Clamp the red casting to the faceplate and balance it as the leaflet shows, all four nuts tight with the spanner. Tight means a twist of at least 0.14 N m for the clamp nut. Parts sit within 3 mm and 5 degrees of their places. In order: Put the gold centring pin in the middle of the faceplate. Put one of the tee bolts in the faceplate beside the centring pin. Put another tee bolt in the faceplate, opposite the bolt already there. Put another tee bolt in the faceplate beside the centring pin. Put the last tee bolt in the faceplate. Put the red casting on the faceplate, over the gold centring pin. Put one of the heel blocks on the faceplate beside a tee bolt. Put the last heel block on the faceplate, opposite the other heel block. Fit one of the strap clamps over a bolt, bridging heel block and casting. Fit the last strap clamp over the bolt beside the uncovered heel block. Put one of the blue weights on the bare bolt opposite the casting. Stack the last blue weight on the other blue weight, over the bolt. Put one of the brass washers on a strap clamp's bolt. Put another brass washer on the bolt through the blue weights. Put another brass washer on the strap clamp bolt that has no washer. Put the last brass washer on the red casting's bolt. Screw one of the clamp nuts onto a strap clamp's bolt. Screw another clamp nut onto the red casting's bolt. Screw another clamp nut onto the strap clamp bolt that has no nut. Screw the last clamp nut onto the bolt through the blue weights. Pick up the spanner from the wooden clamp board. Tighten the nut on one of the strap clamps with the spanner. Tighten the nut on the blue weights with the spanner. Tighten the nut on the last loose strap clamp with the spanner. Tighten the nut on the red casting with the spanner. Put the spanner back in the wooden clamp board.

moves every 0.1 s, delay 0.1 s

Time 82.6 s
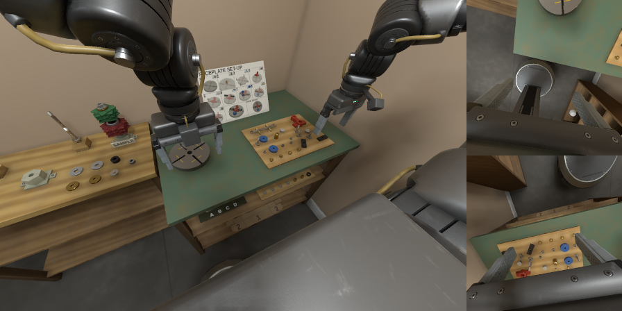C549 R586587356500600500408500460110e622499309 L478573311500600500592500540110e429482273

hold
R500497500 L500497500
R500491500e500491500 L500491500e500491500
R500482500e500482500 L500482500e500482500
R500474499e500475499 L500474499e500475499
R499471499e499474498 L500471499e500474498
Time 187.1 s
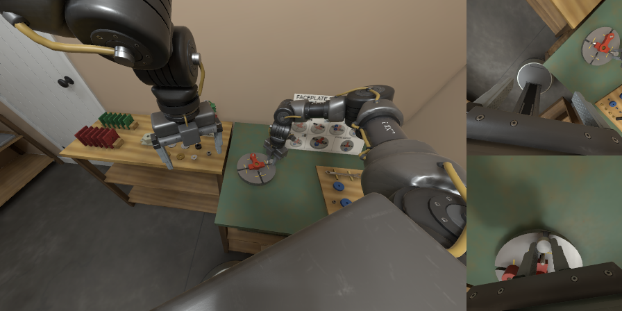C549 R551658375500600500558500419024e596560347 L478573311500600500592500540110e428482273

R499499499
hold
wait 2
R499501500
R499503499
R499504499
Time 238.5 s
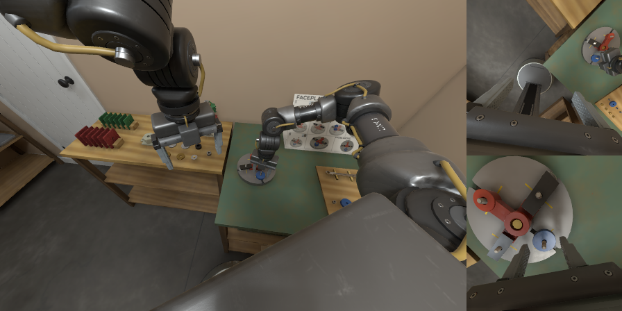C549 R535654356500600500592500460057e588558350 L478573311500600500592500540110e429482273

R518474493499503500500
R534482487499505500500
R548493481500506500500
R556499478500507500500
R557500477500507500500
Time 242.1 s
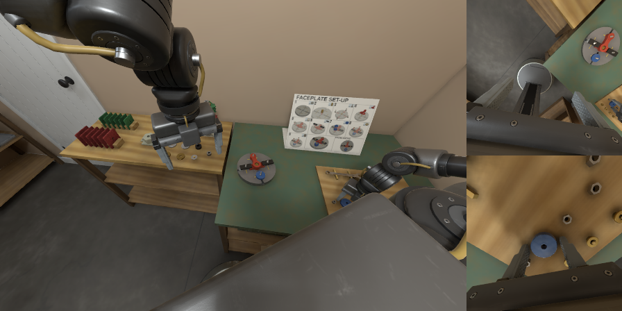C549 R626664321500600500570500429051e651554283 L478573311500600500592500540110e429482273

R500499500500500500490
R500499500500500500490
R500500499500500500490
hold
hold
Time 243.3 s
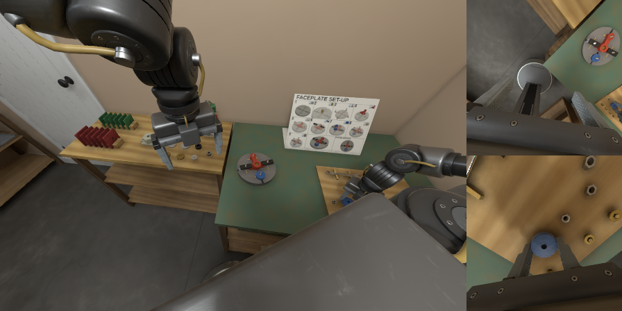C549 R626661321500600500570500429045e651554280 L478573311500600500592500540110e428482273

R490469503500499500500
R482469507
R469475512500498500500
R458483516500497500500
R450491519500496500500
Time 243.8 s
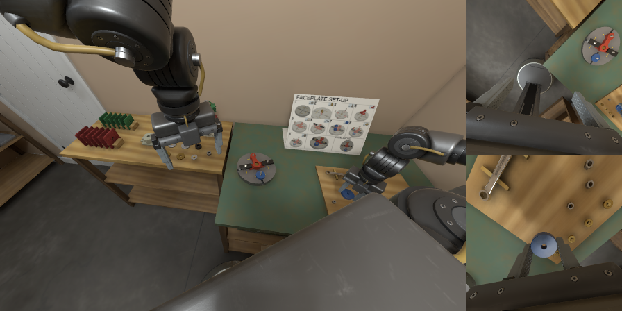C549 R617646325500600500571500430045e651553280 L478573311500600500592500540110e428482274

R446497521500496500500
R444500521500496500500
R443500522500496501500
R444499521500497501500
R444499521500497500500e462500557
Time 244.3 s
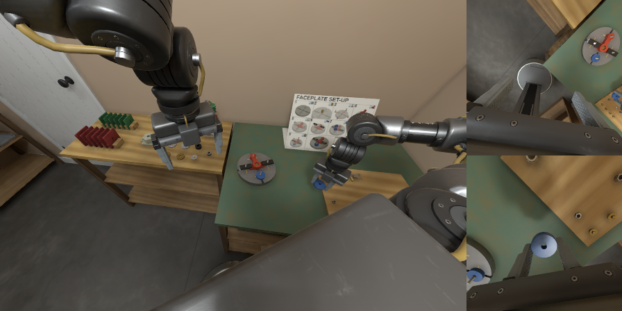C549 R590645335500600500576500435045e641554307 L478573311500600500592500540110e429482273

R445499520500496500500e457497554
R445499522500496500500e454498550
R444499521500497500500
R444499521500497500500
R444499521500496501500e446493538
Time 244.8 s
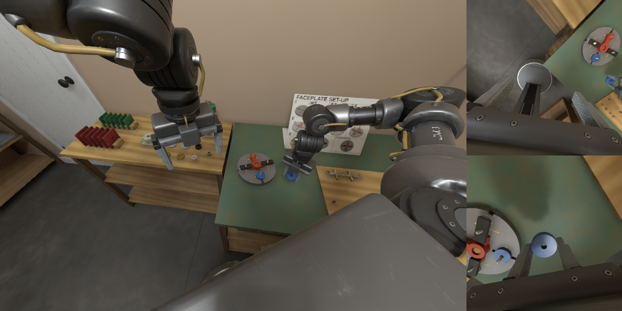C549 R562645346500600500579500439045e620554333 L478573311500600500592500540110e429482273

R445500521500496501500e446491533
R448500520501496500500e447494528
R454502517500497500500
R469508512500498500500
R484513507
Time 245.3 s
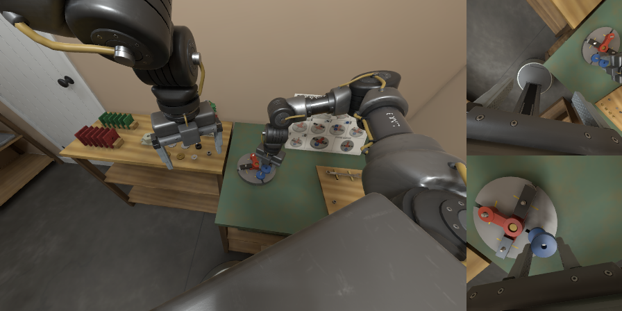C549 R537646355500600500583500444045e594552349 L478573311500600500592500540110e429482273

R495511502
R499505500
hold
hold
hold
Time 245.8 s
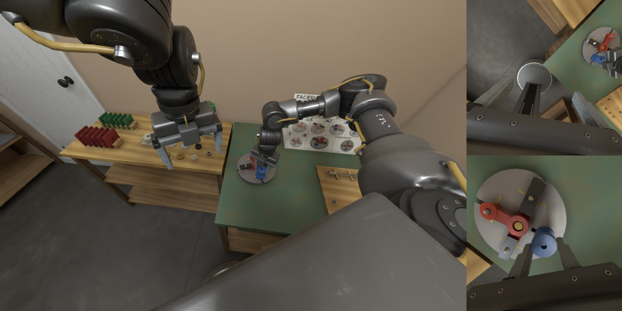C549 R535650357500600500583500444045e589554350 L478573311500600500592500540110e428482273

hold
R500501500
R500502500
R499503499
R499503499
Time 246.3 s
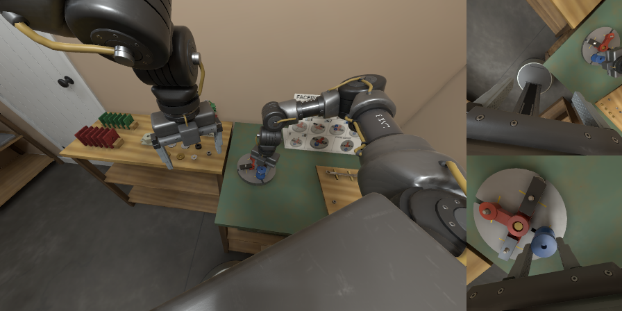C549 R535650357500600500583500444045e589555350 L478573311500600500592500540110e428482273

R499503499
R500503500
R500503500
R500503500
R500504500
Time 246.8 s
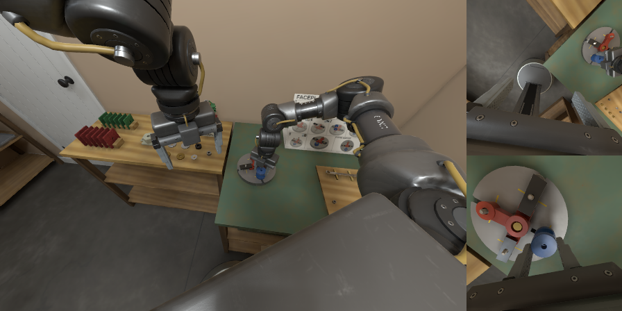C549 R534652356500600500583500444045e588556350 L478573311500600500592500540110e429482273

R500504500
R500504500
R500504500
R500504499
R499505499
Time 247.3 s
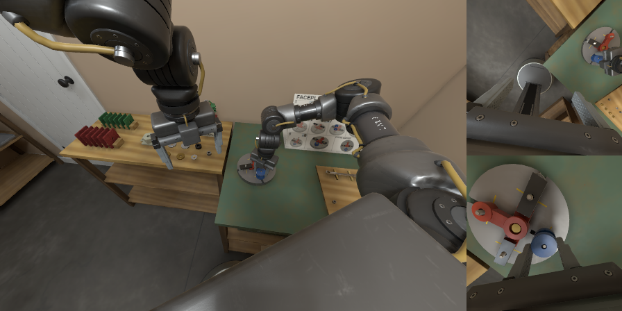C549 R534654357500600500583500444045e588557350 L478573311500600500592500540110e429482273

R499505499
R500504500
R500503500
R500503500
hold
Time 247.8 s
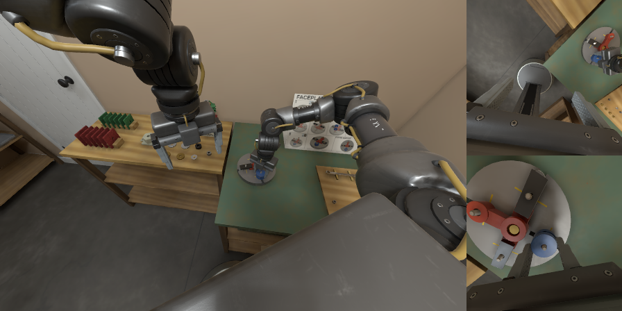C549 R534657356500600500583500444045e587559350 L478573311500600500592500540110e429482273

R500502500500500500512
hold
hold
R500501500
hold
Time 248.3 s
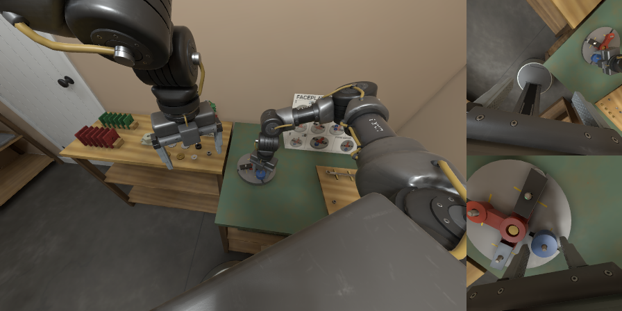C549 R534657356500600500583500444057e587559350 L478573311500600500592500540110e429482273

hold
R500486500
R501474499
R506469496
R514474491
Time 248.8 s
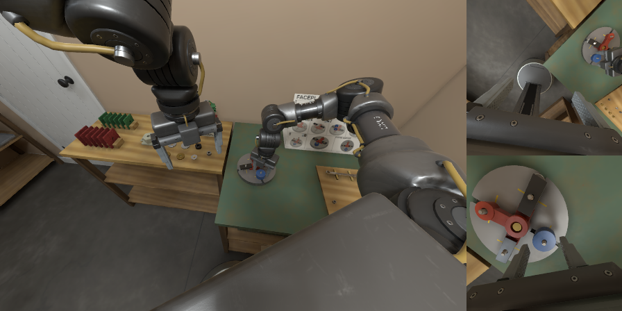C549 R534652356500600500583500444057e588557350 L478573311500600500592500540110e429482273

R528483483e529488489
R541492475500500500500e540492483
R548499470
R548500469500501500473
R548500469
